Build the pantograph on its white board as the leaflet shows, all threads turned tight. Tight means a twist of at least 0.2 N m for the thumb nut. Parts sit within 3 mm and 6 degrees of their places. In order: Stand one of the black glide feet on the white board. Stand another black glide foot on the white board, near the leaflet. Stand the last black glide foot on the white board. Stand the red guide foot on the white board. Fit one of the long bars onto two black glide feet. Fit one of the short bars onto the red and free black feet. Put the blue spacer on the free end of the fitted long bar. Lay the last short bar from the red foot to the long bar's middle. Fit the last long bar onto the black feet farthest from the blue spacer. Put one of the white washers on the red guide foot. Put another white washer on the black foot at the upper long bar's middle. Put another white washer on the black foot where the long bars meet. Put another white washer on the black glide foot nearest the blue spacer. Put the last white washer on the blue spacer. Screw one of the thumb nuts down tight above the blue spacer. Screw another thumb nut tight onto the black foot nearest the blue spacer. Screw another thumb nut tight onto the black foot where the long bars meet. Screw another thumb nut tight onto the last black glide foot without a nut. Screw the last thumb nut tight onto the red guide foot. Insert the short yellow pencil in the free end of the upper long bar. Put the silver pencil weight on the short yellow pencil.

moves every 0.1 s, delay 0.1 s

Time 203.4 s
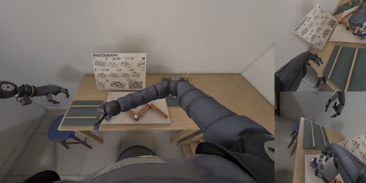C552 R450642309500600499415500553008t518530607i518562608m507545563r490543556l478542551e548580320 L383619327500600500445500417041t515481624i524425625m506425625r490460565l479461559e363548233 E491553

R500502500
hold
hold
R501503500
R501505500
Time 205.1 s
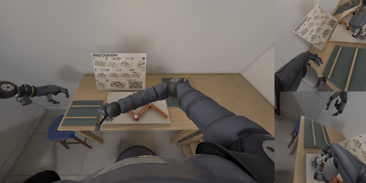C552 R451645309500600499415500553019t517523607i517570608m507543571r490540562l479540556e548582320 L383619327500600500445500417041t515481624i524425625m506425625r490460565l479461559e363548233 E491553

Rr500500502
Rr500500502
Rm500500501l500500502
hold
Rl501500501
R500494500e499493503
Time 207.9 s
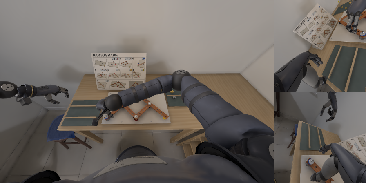C552 R457631312500600500415500552077t516501625i523593626m506593626r490541566l479539559e555572324 L383619327501600500444500417041t515481624i524425625m506425625r490460565l479461559e364548233 E491553

R546500522500499500500t499512500i500489500m500488500
R549501523500499500500t500513500i500489500m500488500
R549501523500499500500t500512500i500488500m500488500
R549501523500499500500t501503500i500498500m500499500e551485490
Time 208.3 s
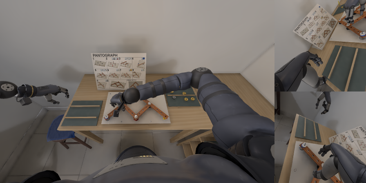C552 R477631322500600500414500551048t515516624i523579626m506578626r490541566l479539559e577568322 L383619327500600500444500417041t515481624i524425625m506425625r490460565l479461559e363548233 E491553

R549501523500499500500t500499500i500499500m500498500
R550501523500499500500t500502500i500497500m500498500
R550501523500498499500
R550501523t500501500i500499500m500499500e537481481
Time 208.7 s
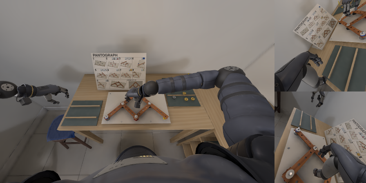C552 R499631332500600500413500549042t515518624i523575626m506575625r490541566l479539559e598561315 L383619327500600500445500417041t515481624i524425625m506425625r490460565l479461559e363548233 E491553

R549501524500499500500t500505499i500498499m500497499
R549501523t500501500i500499500m500499500
R549501523500499500500t500503500i500498500m500498500
R550501523t500506500i500496500m500497500r500500498l500500498
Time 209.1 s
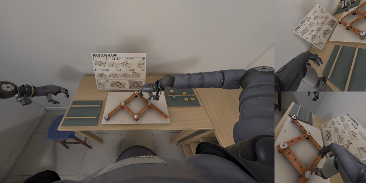C552 R521632343500600500412500548038t515520624i523573625m506573625r490541566l479539559e613555305 L383619327500600500444500417041t515481624i524425625m506425625r490460565l479461559e363548233 E491553

R550501524500499499500t500500501i501500500m500501500r500499501l500499500
R549501524500498499500t500498500i500501500m500501500
R549501523i500502500
R549501522500499500500l500500501e512501485
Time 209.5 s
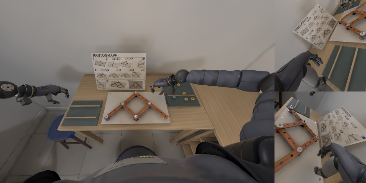C552 R544632353500600500412500547038t515520624i524573625m506573625r490540566l479539559e621553297 L383619327500600500444500417041t515481624i524425625m506425625r490460565l479461559e363548233 E491553

R549501523500498500500e509502488
R550501523e507504490
R549505523
R546509522500499500500
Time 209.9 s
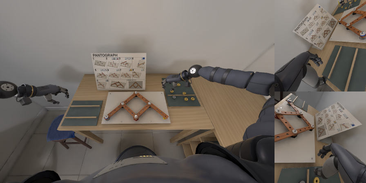C552 R566633364500600500411500546038t515520624i524573625m506573625r490540567l478539560e624554292 L383619327500600500445500417041t515481624i524425625m506425625r490460565l479461559e363548233 E491553

R533514516
R518517509
R507515503501499499500
R502509500
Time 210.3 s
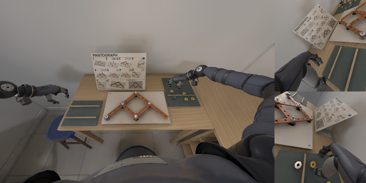C552 R576640368500600500410500544038t515520624i524573625m506573625r490540567l478539560e623559293 L383619327500600500445500417041t515481624i524425625m506425625r490460565l479461559e363548233 E491553

R500504500
R500502500500500500500
hold
hold
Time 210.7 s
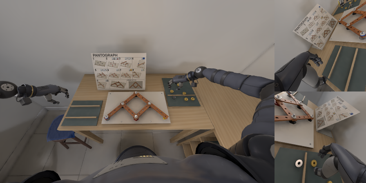C552 R576641368500600500410500544038t515520624i524573625m506573625r490540567l478539560e623559293 L383619327500600500445500417041t515481624i524425625m506425625r490460565l479461559e363548233 E491553

hold
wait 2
R499510500
R499520500
R500522500
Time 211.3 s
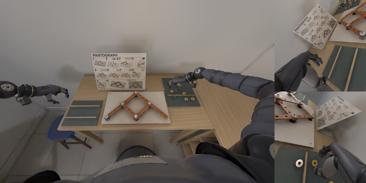C552 R575645368500600500410500544038t515520624i524573625m506573625r490540567l478539560e622562294 L383619327500600500444500417041t515481624i524425625m506425625r490460565l479461559e363548233 E491553

R500518500e495506504
R500511500
R500506500
hold
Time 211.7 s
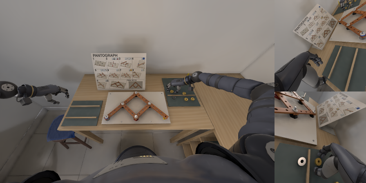C552 R576651369500600500410500544038t515520624i524573625m506573625r490540567l478539560e620564296 L383619327500600500444500417041t515481624i524425625m506425625r490460565l479461559e363548233 E491553

hold
R500500500
Rt500509500i500492500m500492500
Rt500512500i500489500m500488500
Rt500512500i500488500m500488500
Rt500505499i500498499m500498499r500500499
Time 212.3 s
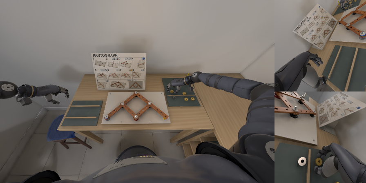C552 R575651369500600500410500544023t515527625i524565625m506565626r490540567l478539560e620564296 L383619327500600500445500417041t515481624i524425625m506425625r490460565l479461559e363548233 E491553

Rt501515495i499495498m500495497r500500497l501501498
Rt503525491i498491497m500490495
Rt503525490i498488496m499488494r500500497l501501497
Rt502524491i498486496m499486494r500500497l501500497
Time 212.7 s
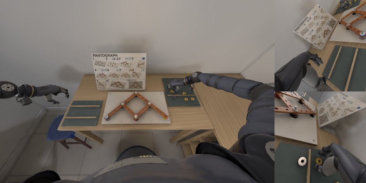C552 R575651368500600500410500544018t515531623i524564625m506564625r490540564l479540558e620564296 L383619327500600500444500417041t515481624i524425625m506425625r490460565l479461559e363548233 E491553

Rm499485494r500500497
Rr500500497l500500498
Rt502524491m500487495r500500497l500500498
R500498500
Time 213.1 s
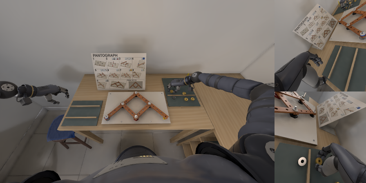C552 R575651369500600500410500544017t515531624i524563625m505563625r490540561l479540555e620564296 L383619327500600500444500417041t515481624i524425625m506425625r490460565l479461559e363548233 E491553

R500494500m501488495r500501497l500501498
R500486500
R499476499
R492468495500497500500i498487495r500501499l500501498
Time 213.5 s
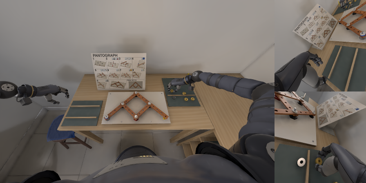C552 R575647368500600500410500544017t515531624i524563625m506563625r490540558l478541553e622561294 L383619327500600500445500417041t515481624i524425625m506425625r490460565l479461559e363548233 E491553

R481464490500493500500
R469470485499489500500e501485502
R460482482499485500500r499501499e496490507
R454492480500483500500e492496511
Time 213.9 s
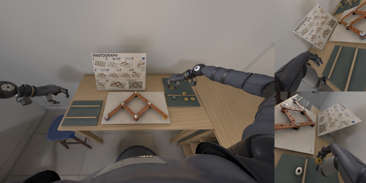C552 R565633364500600500405500532017t515531624i524563625m506563625r490541557l478541551e622555295 L383619327500600500445500417041t515481624i524425625m506425625r490460565l479461559e363548233 E491553

R453497478500483500500 Le500497500
R454498477500483500500
R453498477500483500500
R453499478499483500500
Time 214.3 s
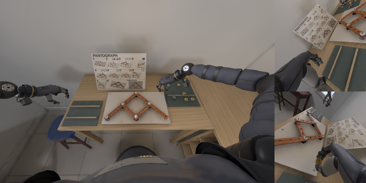C552 R544632353501600500400501506017t515531624i524563625m506563625r490542556l478542551e616556302 L383620327500600500444500417041t515481624i524425625m506425625r490460565l479461559e363548233 E491553

R453498478499483500500
R453498478500483501500
R453498478500483501500e473501522
R454498478500483500500
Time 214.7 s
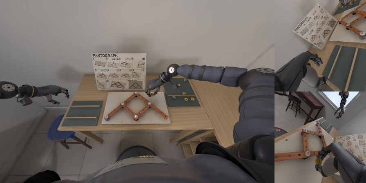C552 R523632344500600500402500480017t515531624i524563625m506563625r490542556l478542551e606557311 L383620327500600500444500417041t515481624i524425625m506425625r490460565l479461559e363548233 E491553

R454497478500483500500
R453498478500483500500
R453498478500483501500e461503519
R453498478500483501500e457501518
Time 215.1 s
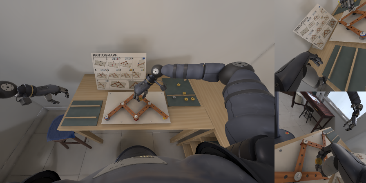C552 R502630334500600500411501455017t515531624i524563625m506563625r490542556l478542551e589558320 L383619327500600500445500417041t515481624i524425625m506425625r490460565l479461559e363548233 E491553

R454498478500483500500e453503516
R454498478500483500500e453506512
R454498477500483500500e450507509
R453498478500483500500e447505506
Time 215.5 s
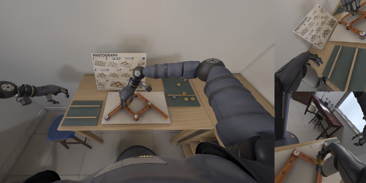C552 R482630324500600500426500433017t515531624i524563625m506563625r490542556l478542551e568560326 L383619327500600500445500417041t515481624i524425625m506425625r490460565l479461559e363548233 E491553

R453497478500483501500e447505502
R454498478500484501500e446505498
R456499478500484500500e445505494
R463500482500486500500e453508491
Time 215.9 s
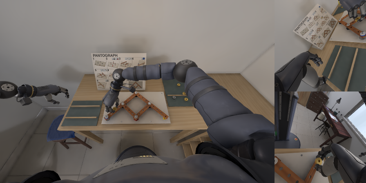C552 R461629314500600500446500416017t515531624i524563625m506563625r490542556l478542551e543563325 L383620327500600500445500417041t515481624i524425625m506425625r490460565l479461559e363548233 E491553

R474502488501491501500e469512491
R486503493501495501500e483513493
R495503497500498500500e493512495
R499503499e498510497
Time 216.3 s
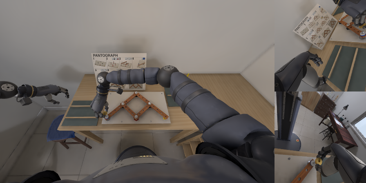C552 R451630309500600500457500410017t515531624i524563625m506563625r490542556l478542551e534568321 L383620327500600500445500417041t515481624i524425625m506425625r490460565l479461559e364548233 E491553

R500502500e500506499
R500502500e500504499
hold
hold
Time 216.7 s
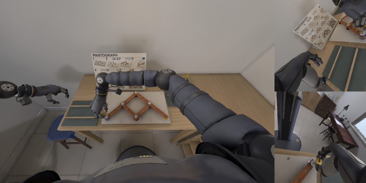C552 R451631309500600500457500410017t515531624i524563625m506563625r490542556l478542551e534570321 L383619327500600500445500417041t515481624i524425625m506425625r490460565l479461559e364548233 E491553

hold
hold
hold
R501505499500499500500
R501511499e499512496
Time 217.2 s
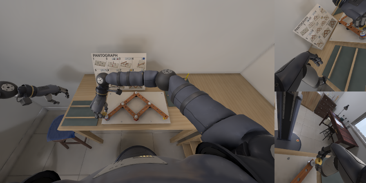C552 R451632309500600500458500409017t515531624i524563625m506563625r490542556l478542551e534570321 L383620327500600500445500417041t515481624i524425625m506425625r490460565l479461559e363548233 E491553

R500511499e499515495
R500508499500499500500e498511496
R500505500500492500500
R500504500500485500500
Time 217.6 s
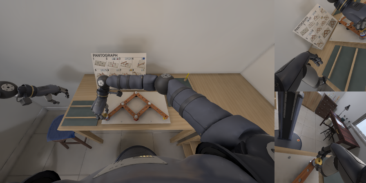C552 R451636309500600500463500407017t515531624i524563625m506563625r490542556l478542551e532575318 L383619327500600500444500417041t515481624i524425625m506425625r490460565l479461559e363548233 E491553

R500503499500482500500
R500502499500482500500
R500501500500482500500
R500501500500482500500
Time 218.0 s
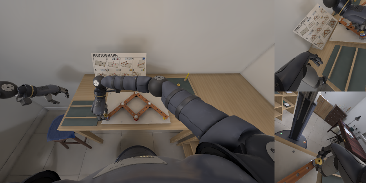C552 R451637308500600500490500401017t515531624i524563625m506563625r490542556l478542551e524575315 L383619327500600500445500417041t515481624i524425625m506425625r490460565l479461559e364548233 E491553

R500501500500482500500
R500501500500483499500
R500501500500490499500
R500500500
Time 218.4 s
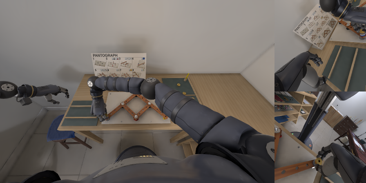C552 R451638309501600499512499401017t515531624i524563625m506563625r490542556l478542551e516574312 L383619327500600500445500417041t515481624i524425625m506425625r490460565l479461559e364548233 E491553

hold
hold
R500501500
R500503500
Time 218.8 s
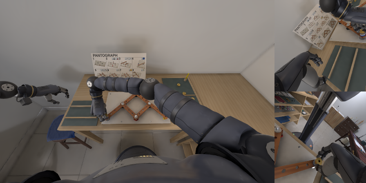C552 R450638309501600500512499401017t515531624i524563625m506563625r490542556l478542551e516574311 L383619327500600500445500417041t515481624i524425625m506425625r490460565l479461559e363548233 E491553

R500504500
R500503500500503500500
R501502500501522500500e524504512
R501501500501543501500e548506522
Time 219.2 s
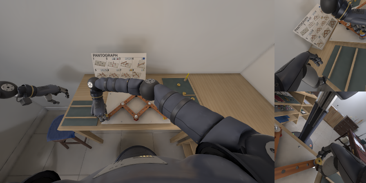C552 R451639309501600500498500400017t515531624i525562625m506563625r490542556l478542551e520575314 L383619327500600500445500417041t515481624i524425625m506425625r490460565l479461559e364548233 E491553

R502501500500552501500
R502500500500553500500
R501500500500549500500e545499512
R501501500500545501500
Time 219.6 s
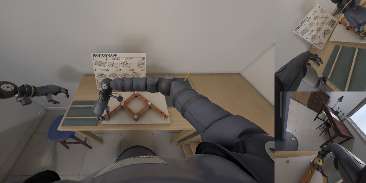C552 R451639308501600500429501429017t514531624i524562625m506563625r490542556l478542551e542577321 L383619327500600500444500417041t515481624i524425625m506425625r490460565l479461559e363548233 E491553

R501501500500541501500
R501501500500537500500e520495504
R501501500500535500500
R501501499500535500500
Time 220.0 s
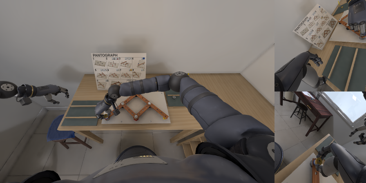C552 R451639308500600500402500480017t514531624i524562625m506563625r490542556l478542551e551574323 L383619327500600500445500417041t515481624i524425625m506425625r490460565l479461559e363548233 E491553

R501501499500536500500t505524491i497487495r500501499
R501501499499538500500
R501501499500543500500
R501501499500549499500
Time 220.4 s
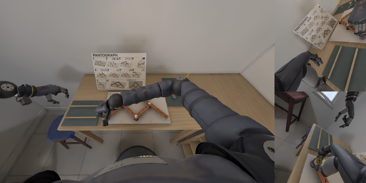C552 R451639308500600500407500538017t514531624i524562625m506563625r490543556l478542551e552584319 L383619327500600500445500417041t515481624i524425625m506425625r490460565l479461559e363548233 E491553

R500501499500552499500
R500501499500553499500
R500501499500554499500e458523474
R500500499500554499500t504523492
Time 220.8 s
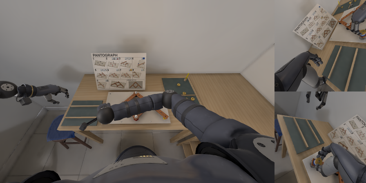C552 R450639308499600500463500593017t515531624i524562625m506563625r490543556l478542551e538597309 L383619327500600500445500417041t515481624i524425625m506425625r490460565l479461559e363548233 E491553

R500500498500546499500t502512497i498494498m500494498
R500501498500535499500t499500500i500501500m500501500
R500501498500528499500t500499500i500502500m500502500e474495490
R499500498499526499500t501498500i500503500m500503500e473469511
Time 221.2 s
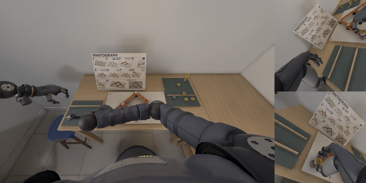C552 R450639308499600501519500598020t514529624i524565625m506566625r490543556l478542551e524600300 L383619327500600500444500417041t515481624i524425625m506425625r490460565l479461559e363548233 E491553

R500500499500520499500t501496500i500503500m500503500e477464516
R501500500500510499500 L499500500
L500499500
Rt500498500m500501500r500498503l500499501
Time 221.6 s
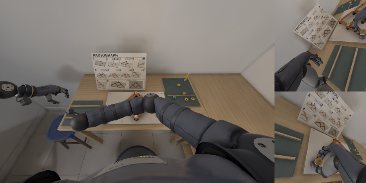C552 R450639308500600501537500593027t515526624i524568625m506568625r490543556l478542551e519591304 L383619327500600500445500417041t515481624i524425625m506425625r490460565l479461559e364548233 E491553

Ri500501500r500498506l501498506
R500500500500488500500r500499504l500499504
R500500500499467500500i499501500r500501505l500499503e525497516
R501500500499452500500r500500505l501499503e540508515 L501500500
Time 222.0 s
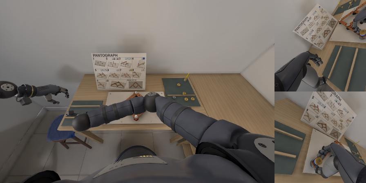C552 R450639308500600500515500599029t515525624i524568625m506569625r490541561l478540555e524590307 L383619327501600500444500417041t515481624i524425625m506425625r490460565l479461559e364548233 E491553

R503500500500447500500e547515510
R502500500500447501500r500499503e548508511
R501499501500447501500l500500502
R500499500500447500500
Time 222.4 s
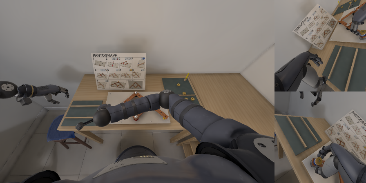C552 R451639308500600500438500579029t515525624i523569625m506569625r490540566l479539558e543592313 L383619327500600500444500417041t515481624i524425625m506425625r490460565l479461559e363548233 E491553

R500499500500447500500e531470521
R501500501499450501500
R501499502499457501500
R500499501499461501500
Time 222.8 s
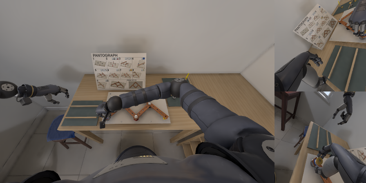C552 R451639308501600500401501516029t515525624i523569625m506569625r490540566l478539559e552579321 L383619327500600500445500417041t515481624i524425625m506425625r490460565l479461559e363548233 E491553

R500499501499464501500
R499499502499466500500
R499499502500467500500
R499499501500465501500
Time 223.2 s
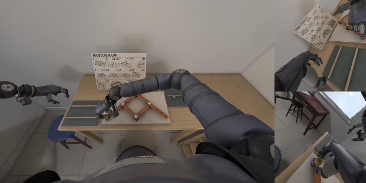C552 R451639308501600500407501464029t515525624i523569625m506569625r490540566l478539559e549572323 L383619327500600500445500417041t515481624i524425625m506425625r490460565l479461559e363548233 E491553

R500500500499462501500e482521491
R500500499499459500500t500502501i500498501m500498500
R500500500500454500500t501505499i500499500m500497499
R499499501501450500500t500501500i500499500m500498500
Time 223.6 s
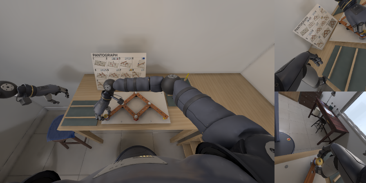C552 R451639308500600500446500416026t515526624i523568626m506568625r490540566l478539559e537577319 L383619327500600500445500417041t515481624i524425625m506425625r490460565l479461559e363548233 E491553

R498500500501448500500t500505500i500495500m500495500
R499500500500449500500t500502500i500496500
R500499500500465500500t500503500i500495500m500495500e462489484
Rt500504499i500498499m500498499
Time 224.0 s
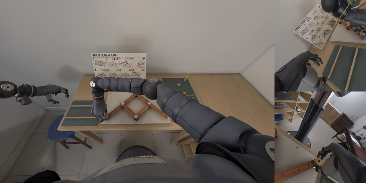C552 R451639308500600499512499401021t516528624i524564626m506564626r490540566l478539559e517574312 L383619327500600500445500417041t515481624i524425625m506425625r490460565l479461559e364548233 E491553

R502500501501516499500t500516495i499494498m500494497r500500498l500501498
R502501501501541499500t501521493i499492497m500492496r500500497l501500497
R502500501501551500500t502521493i499491497m500491496l501501497e555510520
R502500500501553500500t503522492i498490497m499489495r500500497l501501498e555505517
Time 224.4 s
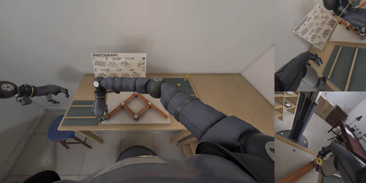C552 R450639308501600500465500406018t514531623i524564625m507564625r490540563l479539557e531577317 L383619327500600500444500417041t515481624i524425625m506425625r490460565l479461559e363548233 E491553

R501500499500550500500t504524491i498489496m499487494r500500497l501501498
R501500499500546501500t505525491i498488496m499486494l500500498e540495510
R501500499500542501500r500500497l500500498
R501499499500538501500m500487495l500500498e522493505
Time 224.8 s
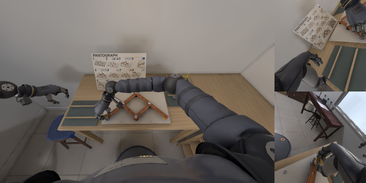C552 R451639308501600500412501452017t513531624i524563625m506564624r490540560l479540554e548576322 L383619327500600500444500417041t515481624i524425625m506425625r490460565l479461559e363548233 E491553

R501500499500536500500
R501500498500535500500i497488496r500501498l500501498e511505499
R501500498500536500500
R500500498501538500500
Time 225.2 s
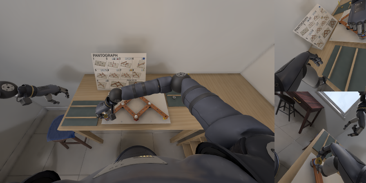C552 R451639308501600499400501504017t513532624i524563625m506564625r490541558l478541552e553578321 L383620327500600500444500417041t515481624i524425625m506425625r490460565l479461559e364548233 E491553

R500500498501542500500t507524490r500501498l500501499
R500500498501548501500
R500500498501553500500e474532480
R499500499500554500500t505524491r499502499
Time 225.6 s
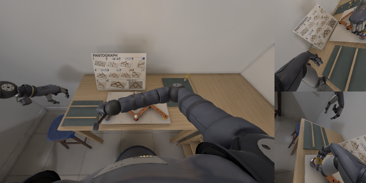C552 R451639308500600499427500568017t515532623i524564625m506564625r490542556l478542551e547591314 L383619327500600500444500417041t515481624i524425625m506425625r490460565l479461559e363548233 E491553

R498500499501554500500
R498499499501554499500e454519471
R498499499501547499500t502513496i499493498m500494497r500499500
R499499499501535500500t500501500i500501500m500500501e469507480
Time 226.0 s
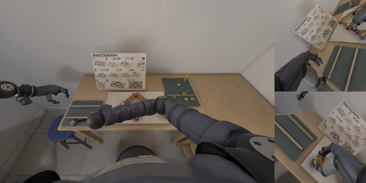C552 R451639308500600500496500600017t515531624i524564625m506564625r490543556l478542551e530600303 L383619327500600500445500417041t515481624i524425625m506425625r490460565l479461559e363548233 E491553

R499499499501527500500t500499500i500502500m500501500e476499489
R498500499500524500500t501498500i500503500m500502500e476478505
R499500500500522500500t501497500i500503500m500503499e477464515
R500499501500514499500t501496500i500503500m500502499e486475511
